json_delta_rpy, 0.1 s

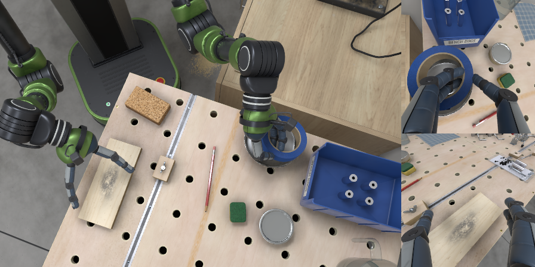R 654 -142 85, 78 5 -63, 14 -99 9, 126, tips 0 -75 146, 12 74 147, -12 74 147. L 758 261 112, 55 18 -81, 51 -85 16, 12, tips 0 13 144, 12 -15 147, -12 -16 147. Camera 842 38 930, -23 10 -97, 42 91 -1

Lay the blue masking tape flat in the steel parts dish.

{"left": {"position": {"x": -6.5, "y": -2.0, "z": -7.2}, "rotation": {"roll": -0.1, "pitch": 0.0, "yaw": 0.3}, "grip": 0.00}}
